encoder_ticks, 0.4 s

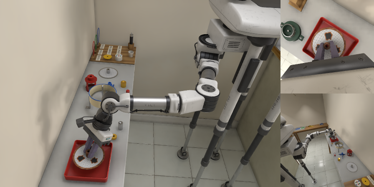R joints -77 94 91 77 104 69 -42, 796 446 71, 37 29 -88, 63 -77 1, 19. Torso joints 576. Camera 684 981 801, -9 -77 -63, -100 6 7
1171,3122,3081,2918,3227,2829,1569,19,576

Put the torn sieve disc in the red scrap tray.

1171,3105,3095,2920,3243,2812,1562,10,576
